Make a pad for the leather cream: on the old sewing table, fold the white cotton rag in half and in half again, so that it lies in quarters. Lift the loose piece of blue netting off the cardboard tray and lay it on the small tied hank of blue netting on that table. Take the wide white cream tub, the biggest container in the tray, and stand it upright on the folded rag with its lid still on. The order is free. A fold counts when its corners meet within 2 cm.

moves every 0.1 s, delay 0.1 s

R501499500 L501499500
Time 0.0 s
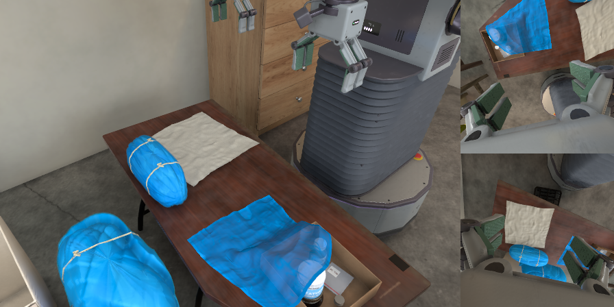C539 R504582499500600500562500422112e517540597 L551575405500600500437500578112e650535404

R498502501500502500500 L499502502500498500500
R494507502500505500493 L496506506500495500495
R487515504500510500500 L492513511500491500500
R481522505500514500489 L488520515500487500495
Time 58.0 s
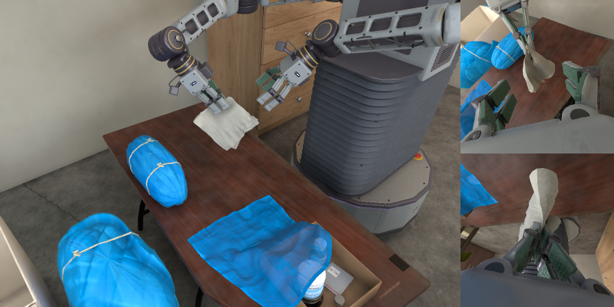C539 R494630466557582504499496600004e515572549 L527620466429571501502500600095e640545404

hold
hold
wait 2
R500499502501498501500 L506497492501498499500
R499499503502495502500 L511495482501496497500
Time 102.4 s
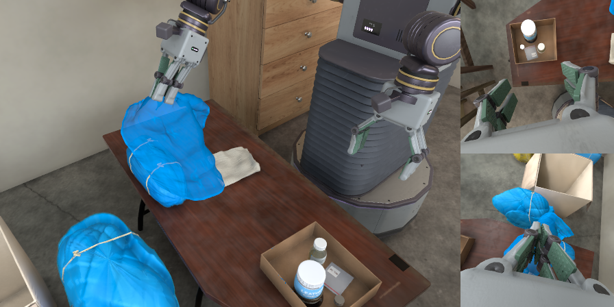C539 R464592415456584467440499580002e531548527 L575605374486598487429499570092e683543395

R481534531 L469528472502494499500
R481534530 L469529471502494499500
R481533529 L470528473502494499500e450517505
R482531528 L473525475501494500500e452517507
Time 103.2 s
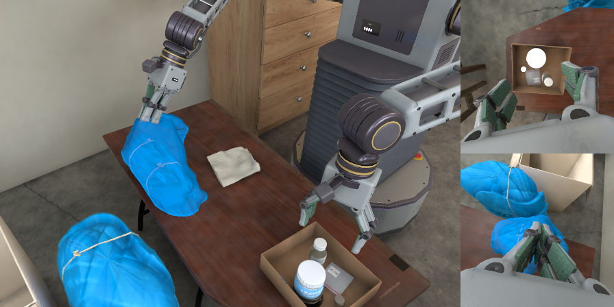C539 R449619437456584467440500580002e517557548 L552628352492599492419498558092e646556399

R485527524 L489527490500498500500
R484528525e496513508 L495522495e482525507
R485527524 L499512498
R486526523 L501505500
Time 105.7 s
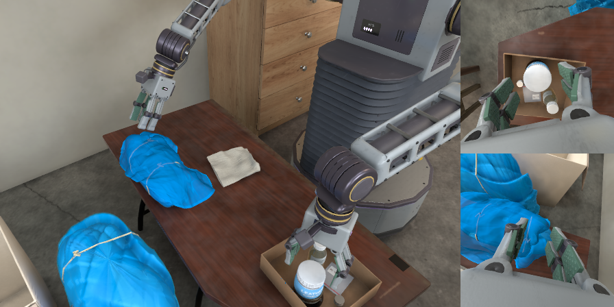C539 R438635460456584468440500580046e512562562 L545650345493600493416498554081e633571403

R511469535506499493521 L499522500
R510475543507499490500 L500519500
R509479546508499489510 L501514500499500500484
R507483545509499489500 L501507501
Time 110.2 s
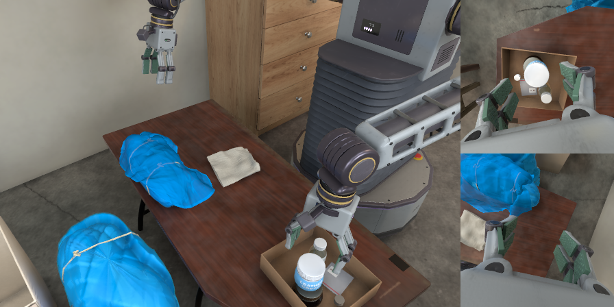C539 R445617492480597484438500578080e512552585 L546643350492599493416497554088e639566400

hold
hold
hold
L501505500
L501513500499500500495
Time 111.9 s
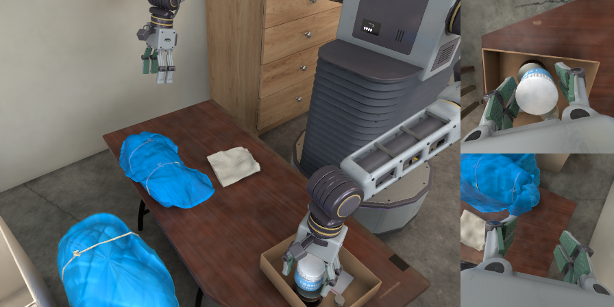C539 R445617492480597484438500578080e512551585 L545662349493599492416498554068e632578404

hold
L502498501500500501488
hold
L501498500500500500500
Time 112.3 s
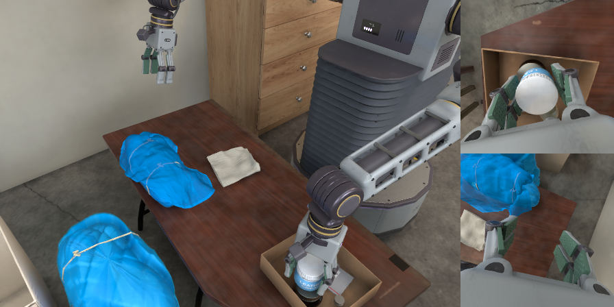C539 R445617492480597484438500578080e512552585 L545662349493599492416498554058e633578404

L501498501
hold
L502498501500500500490
hold
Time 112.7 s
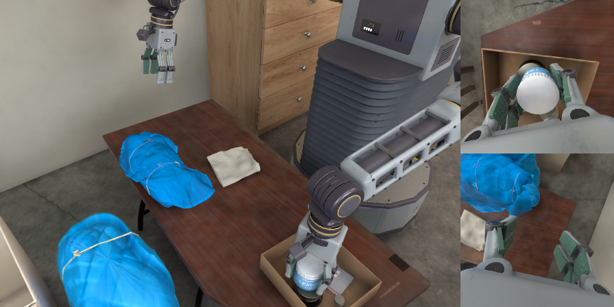C539 R445617492480597484438500578080e512552585 L545662349493599492416498554058e632578404

hold
L501489501
L501478501
L500464503e501482498
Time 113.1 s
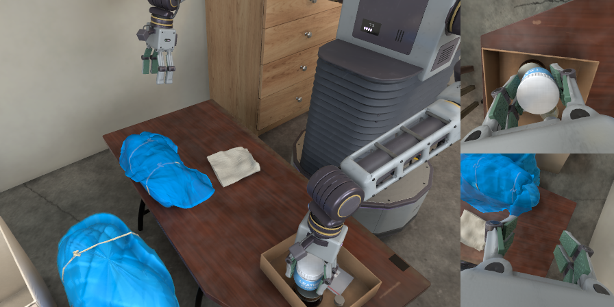C539 R445617492480597484438500578080e512552585 L545661349493599493416498554058e633577404

L498457510500501500500e503476498
L492460524500504500500
L486471537500506500500
L482488547500507500500
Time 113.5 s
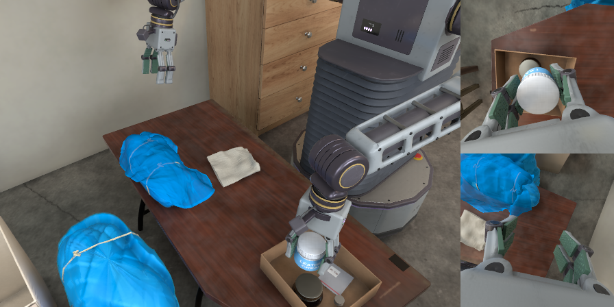C539 R445617492480597484438500578080e512551585 L543645353492599492418498556058e636567402

L481499550501508500500
L480504552501508500500
L480504552500508500500
L481504551500508500500
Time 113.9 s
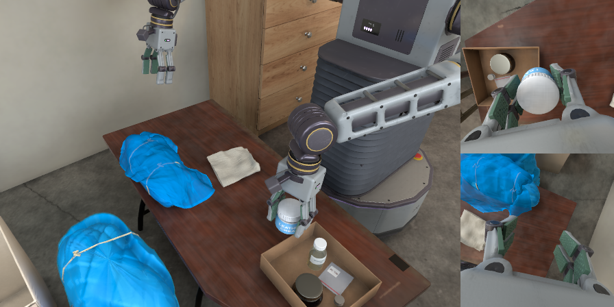C539 R445617492480597484438500578080e512551585 L534644374492599493424498565058e635563403

L480504551501508500500e481501513
L481504551501507501500e478499514
L481503551500507501500e479503514
L481503551500508500500e478504517
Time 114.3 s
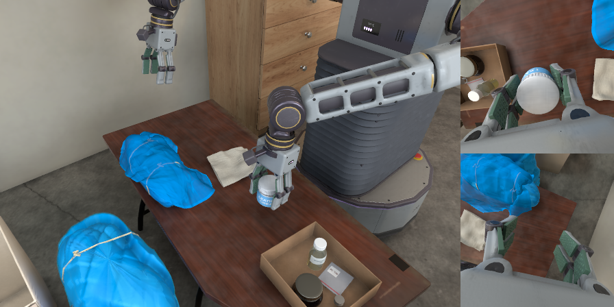C539 R445617492480597484438500578080e512551585 L526646394491599494432498573058e628562407

L480503551501508500500
L480505551500508500500
L481504550500508501500
L481504551500508501500
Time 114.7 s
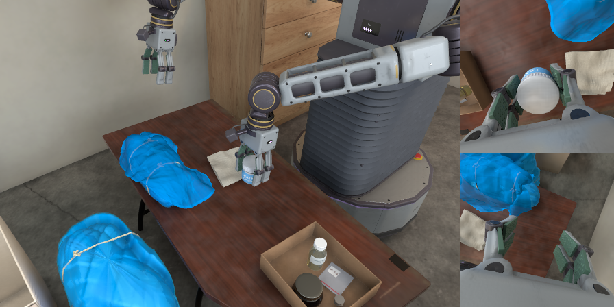C539 R445617492480597484438500578080e512552585 L516649418491599495442498581058e618563415

L481504550501507501500
L482509547500507500500
L484515543500506500500
L487523536500504501500
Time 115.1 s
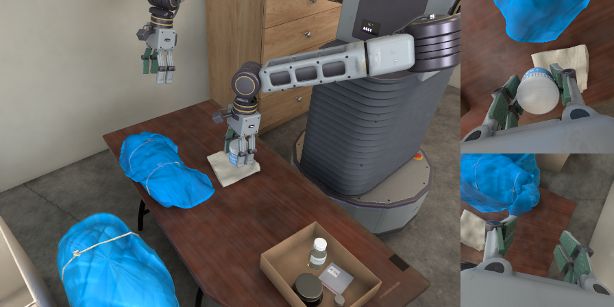C539 R445617492480597484438500578080e512552585 L507652440490599497451498587058e609567425

L490530527500502501500
L494531517
L498528509
L500520503
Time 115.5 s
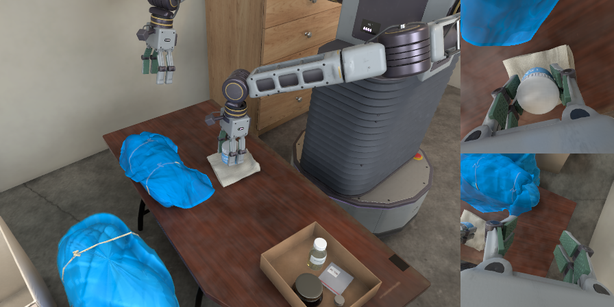C539 R445617492480597484438500578080e512552585 L502665452491600497454498589058e602576435

L502513501
L501505500
hold
L502500500
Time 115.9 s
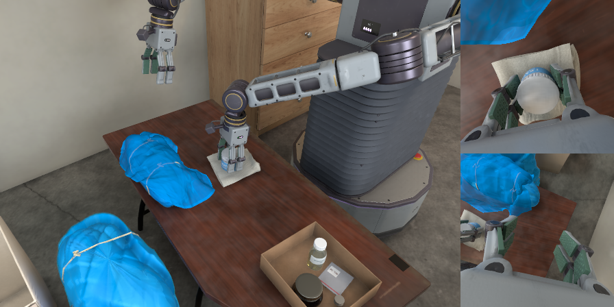C539 R445617492480597484438500578080e512552585 L502672453490599497454498589058e601580437

hold
L502500500500500500510
hold
L501499500500500500524
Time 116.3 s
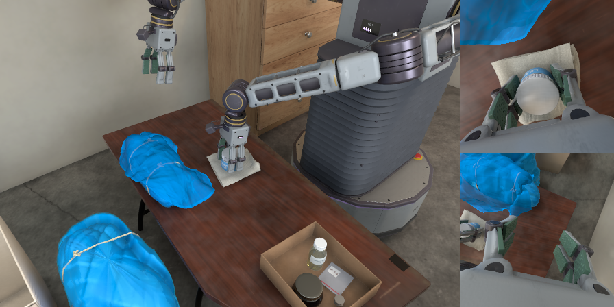C539 R445617492480597484438500578080e512552585 L502672453490599497454498589065e601580437

L501496500
L501494500
L502488500
L503481500e500489498
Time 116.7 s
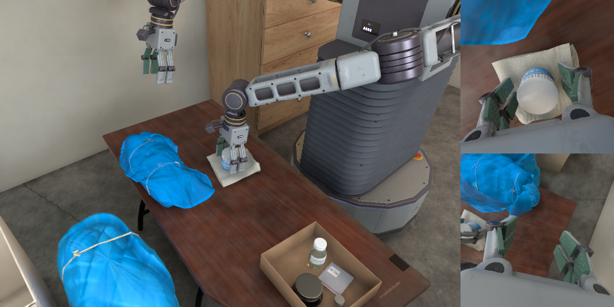C539 R445617492480597484438500578080e512552585 L502671453490599497454498589084e601579437

L505469500e503481493
L507459499500500500504e506476488
L515455495e511473482
L524457490501500500507e518470475
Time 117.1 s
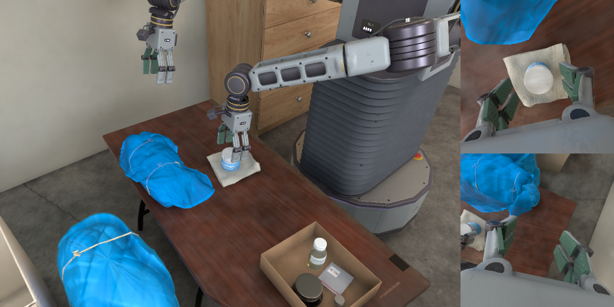C539 R445617492480597484438500578080e512552585 L504657453489599497454498589088e603571433

L532462484e524473470
L536467481500500499505
L536470481
L534473483
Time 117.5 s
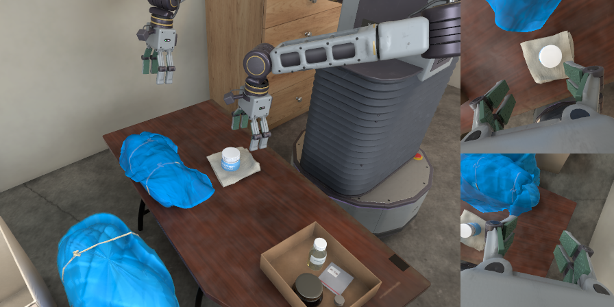C539 R445617492480597484438500578080e512552585 L518642446489599497454498589098e614557420

L526479486
L518486491
L510493495
hold
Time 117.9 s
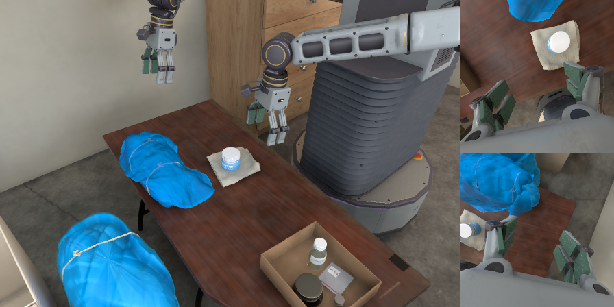C539 R445617492480597484438500578080e512552585 L527635442489599497454498589098e625551412

hold
hold
hold
hold
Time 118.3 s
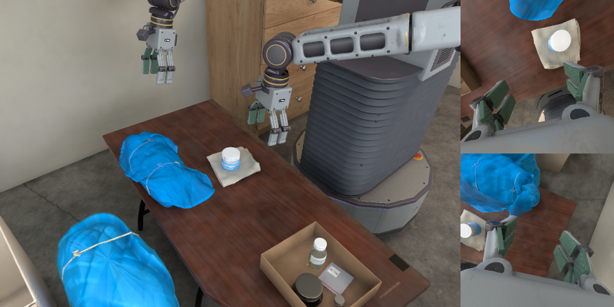C539 R445617492480597484438500578080e512552585 L527634441490599497454498589098e625551411

hold
L501498499
hold
hold
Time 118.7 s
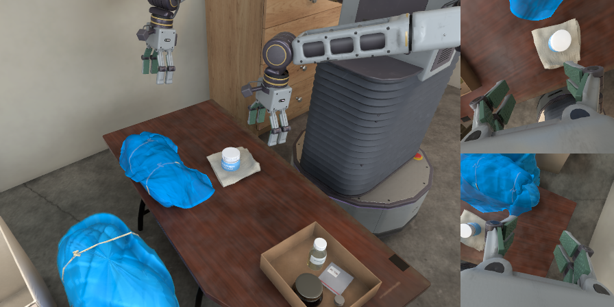C539 R445617492480597484438500578080e512552585 L527634441490599497454498589098e625551411

hold
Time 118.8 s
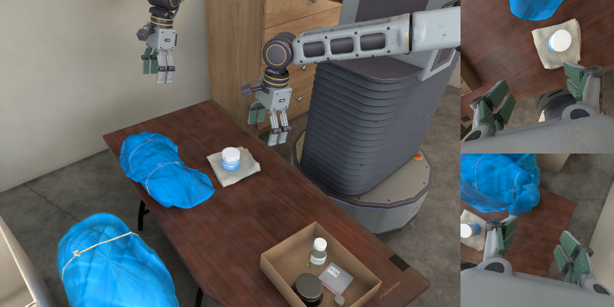C539 R445617492480597484438500578080e512552585 L527634441490599497454498589098e626551411

hold
hold
hold
hold
L501499500
done
